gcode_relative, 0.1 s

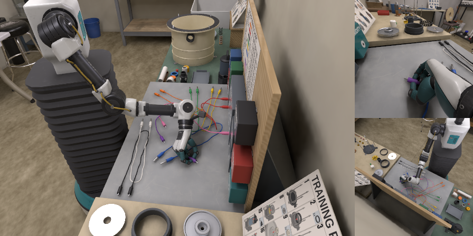R 441 -493 788, 32 -44 -84, -80 -60 0, 1, tips 17 33 107, 19 56 109, 7 44 65, -9 40 58, -21 40 53. Base. Camera 290 -1142 1583, 12 76 -64, 98 -19 -5

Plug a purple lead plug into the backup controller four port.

G91 G1 X1.2 Y0.5 Z11.8 A0.0 B-0.1 C0.5 S0.5
